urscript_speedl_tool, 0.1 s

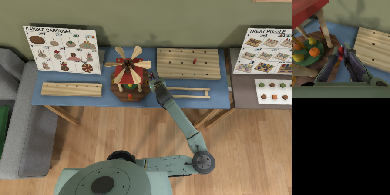R 31 1134 544, -26 57 78, 95 0 32, 12. Base. Camera 1236, 0 94 33, 100 0 0

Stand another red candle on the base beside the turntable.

speedl(in_tool([-0.027, -0.058, 0.005, 0.00, 0.00, 0.00]), a=5)
rq_move(239)
set_base([0.000, 0.000, 0.00])
